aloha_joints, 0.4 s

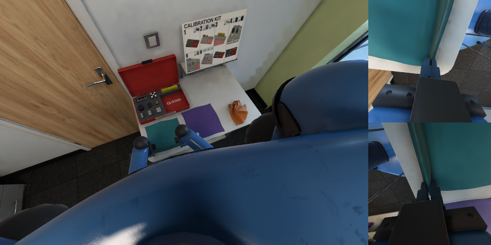R joints -28 -17 109 0 -92 -59, 300 -96 18, 1 0 -100, 100 -5 1, 10. L joints -24 -16 108 0 -92 -69, 314 114 19, 0 0 -100, -100 5 0, 3. Torso joints 762. Base. Head -22 66. Camera 86 -22 864, 38 -15 -91, -37 -93 0
[-0.410, -0.277, 1.890, 0.000, -1.612, -1.212, 0.03, -0.497, -0.294, 1.899, -0.001, -1.600, -1.024, 0.11, 0.762, 0.000, 0.000, 0.000, -0.384, 1.152]

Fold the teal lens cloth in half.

[-0.391, -0.236, 1.932, 0.000, -1.696, -1.232, 0.04, -0.468, -0.258, 1.945, -0.001, -1.682, -1.053, 0.07, 0.762, 0.000, 0.000, 0.000, -0.384, 1.151]
